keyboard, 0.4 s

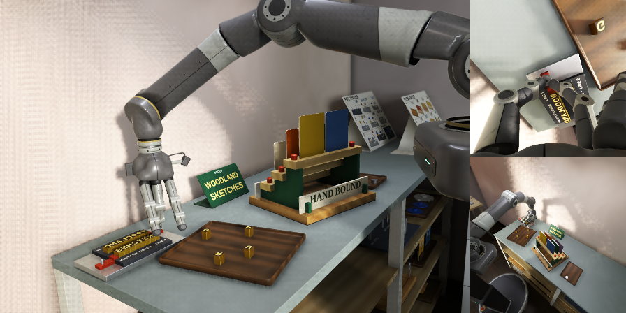R -220 360 973, 0 100 -2, 42 -2 -91, 5, tips 0 -17 176, 30 125 157, 0 12 178, -30 125 157. Base. Camera 1297, -1 21 98, 100 5 0

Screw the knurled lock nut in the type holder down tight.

> a2 e27 x5 thumb 0 4 0 middle 0 1 0
